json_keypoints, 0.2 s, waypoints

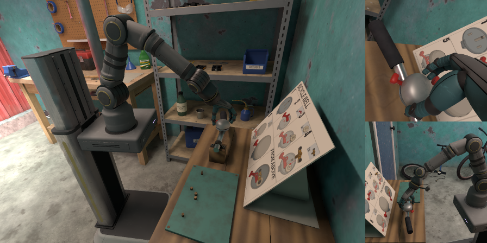R 517 -8 113, -1 -2 -100, 93 37 -2, 60, tips 12 3 105, 20 76 106, 5 76 106. Base. Camera 479 -676 506, -16 85 -50, 99 15 -7
{"arm": {"points": [518.2, -6.0, 233.5, 479.2, -22.7, 114.2, 553.9, 6.9, 112.8], "thumb": [12.5, 2.9, 104.7], "index": [19.9, 76.0, 105.5], "middle": [5.3, 75.7, 105.7]}, "base": [0.0, 0.0, 0.000]}

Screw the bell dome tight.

{"arm": {"points": [518.7, -6.1, 235.9, 495.6, -39.8, 116.1, 541.4, 26.4, 115.7], "thumb": [12.6, 2.2, 104.7], "index": [20.0, 75.5, 105.5], "middle": [5.3, 76.1, 105.7]}, "base": [0.1, -0.1, 0.000]}
